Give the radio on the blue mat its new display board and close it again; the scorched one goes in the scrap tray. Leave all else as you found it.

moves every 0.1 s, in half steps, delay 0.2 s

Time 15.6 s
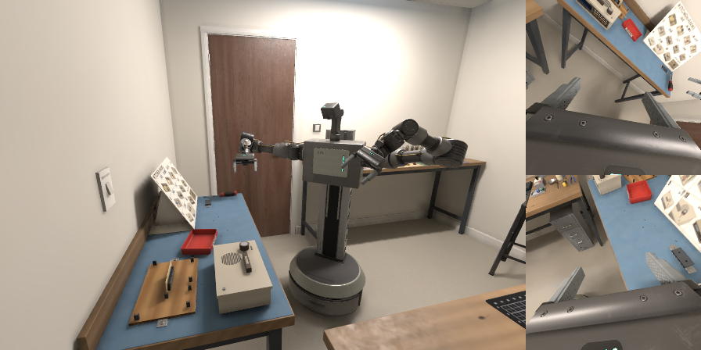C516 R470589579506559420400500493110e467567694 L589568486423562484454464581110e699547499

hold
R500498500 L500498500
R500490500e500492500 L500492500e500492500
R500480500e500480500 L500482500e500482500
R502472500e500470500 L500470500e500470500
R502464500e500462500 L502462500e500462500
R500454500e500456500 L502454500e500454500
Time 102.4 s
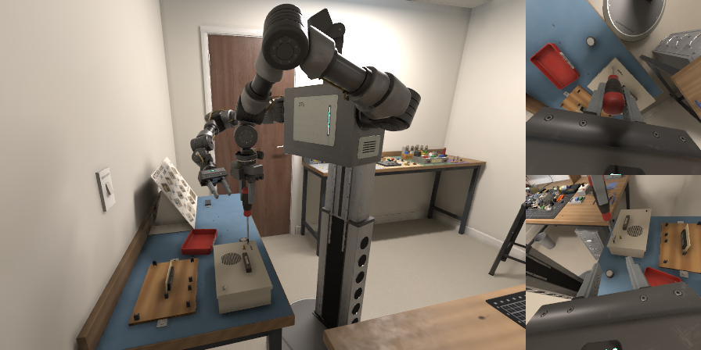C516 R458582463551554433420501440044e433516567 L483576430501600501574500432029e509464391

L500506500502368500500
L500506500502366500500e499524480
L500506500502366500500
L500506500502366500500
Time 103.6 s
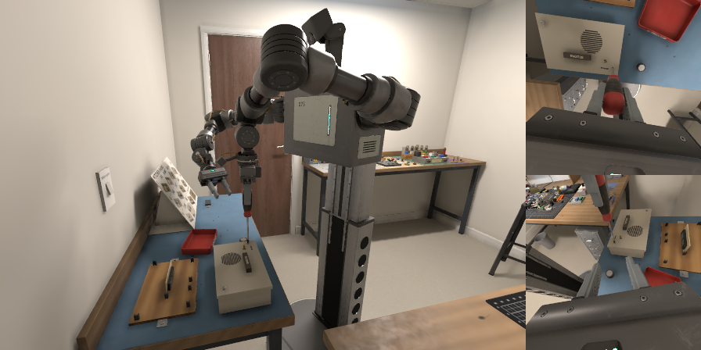C516 R458582463551554433420501440044e433516567 L483576430499600499476500597029e508476383

L500506498500366500500
L502506498500368500500
L502506498500366500500e498524490
L502506498500366500500e500498500
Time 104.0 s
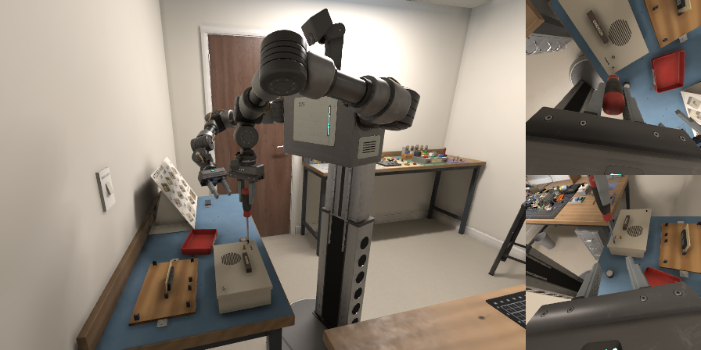C516 R458582464551554433420501440044e433516567 L483576430500600499405500531029e507481381

L502506500500366500500
L502506500500366500500e498512500
L500506500500374500500e500508494
L500506498502416500500
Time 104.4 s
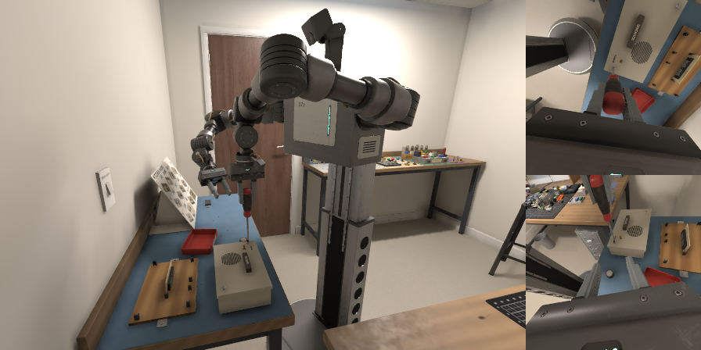C516 R458582463551554433420500440044e433516567 L483576430501600499416500445029e507482381

hold
L500506500500492500500
L500506500
hold
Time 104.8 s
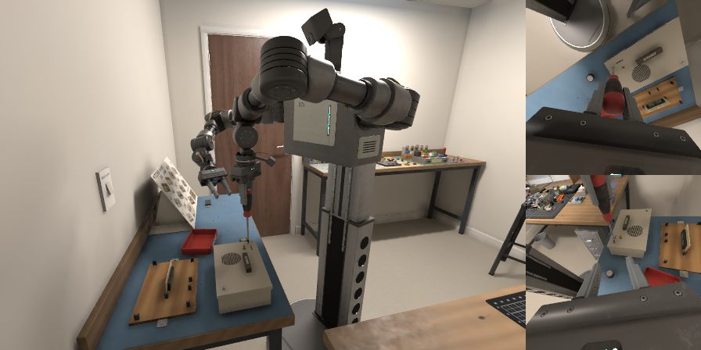C516 R458582463551554433420501440044e433516567 L483576430501600499451500413029e507482381

L500502498500504500500
L500494498500516500500
L500490500500546500500
L500490500500586500500
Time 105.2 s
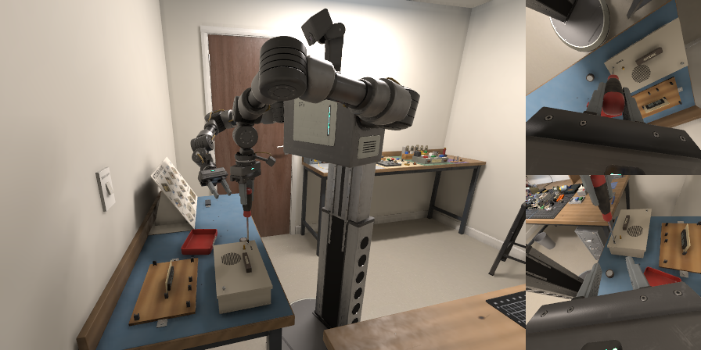C516 R458582464551554433420501440044e433516567 L483576430501600499450500413029e507482381

L500496500500618500500e502474510
L500498500500630500500
L500500500500632500500
L500500502500632500500e501476512
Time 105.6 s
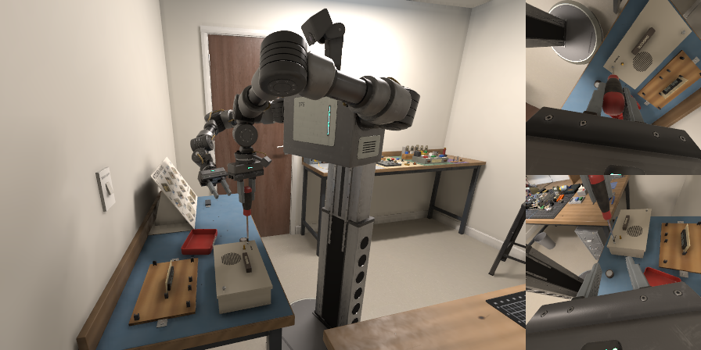C516 R458582463551554433420501440044e433516567 L483574430501600499415500448029e508478382

L500500502500632500500
L500498500500632500500
L500498500500632500500e503478512
L500498500500632502500
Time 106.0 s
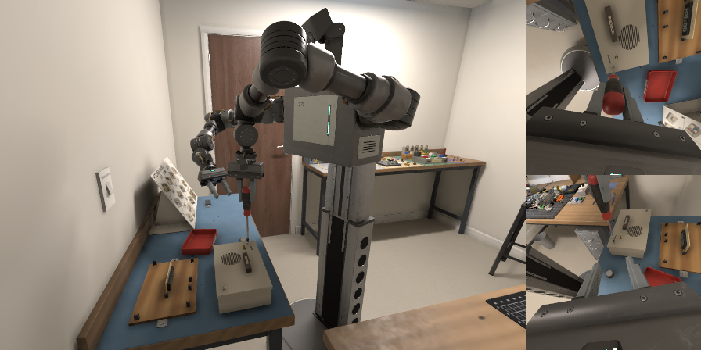C516 R458582463551554433420501440044e433516567 L483575430500600499411500545029e508473385

L500500500500632502500e505474512
L502500502500632500500
L502500502500632500500
L502498502500634500500e503478512
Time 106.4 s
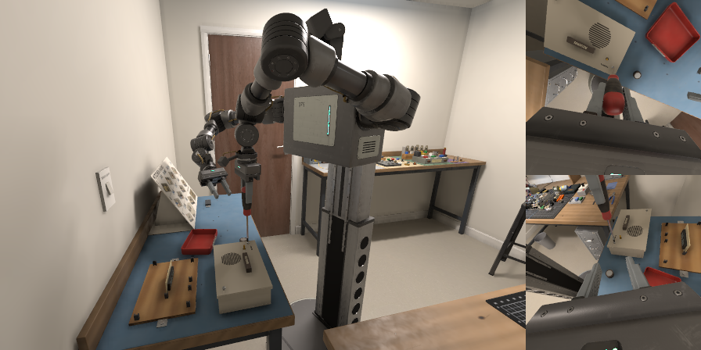C516 R458582463551554433420501440044e433516567 L483574430498600499468500595029e509469386

L502498500500632500500
L502498500500632500500
L500500500500632500500e503480518
L500500498500630500500
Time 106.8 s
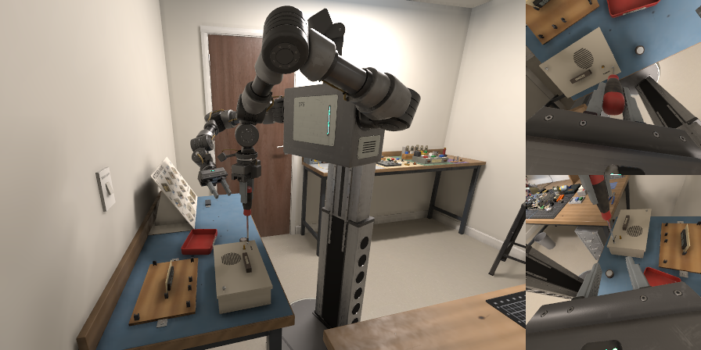C516 R458582463551554433420501440044e433516567 L483574431499600501563500577029e509464390

L500498500500632500500e500496504
L502498500500632500500
L502500498500632500500e498506496
L502500498500630500500
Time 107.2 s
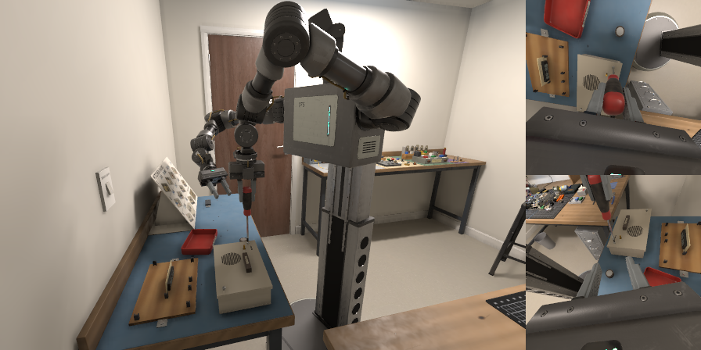C516 R458582463551554433420501440044e433516567 L483574431500600501599500510029e510462392

L500504500500598500500
L500510500500542500500
L500512500500474500500
L500508500500416500500
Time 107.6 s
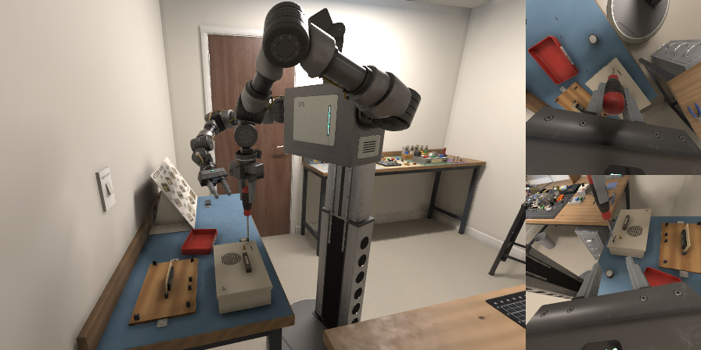C516 R458582463551554433420501440044e433516567 L483575430501600501575500433029e509462392

L500506500502382500500
L500506500502370500500
L500506500502366500500
L500506500502366500500
